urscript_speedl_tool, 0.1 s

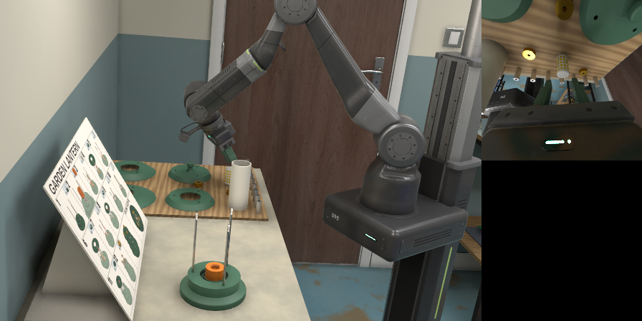R 24 570 1587, 48 85 22, -40 -1 92, 40. Base. Camera 1478, 3 34 94, 100 -9 0

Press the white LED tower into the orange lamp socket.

speedl(in_tool([0.001, 0.007, 0.000, 0.28, 1.07, 0.76]), a=5)
rq_move(163)
set_base([0.000, 0.000, 0.00])
